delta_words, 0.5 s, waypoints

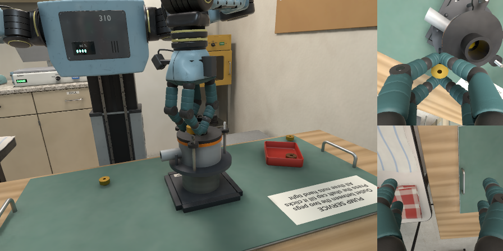R -460 79 423, 0 100 0, 99 0 17, 112, tips 19 -66 131, 19 66 131, -19 66 131, -19 -66 131. L 2 145 419, 0 100 0, 67 0 75, 0, tips 19 5 131, 19 -6 131, -19 -6 131, -19 4 131. Base. Camera 322, -1 33 94, 100 4 0

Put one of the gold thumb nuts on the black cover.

R right 0 tipaway 0 L left 1 down 10t500490495i500517491m500516492r500483491 B500500500
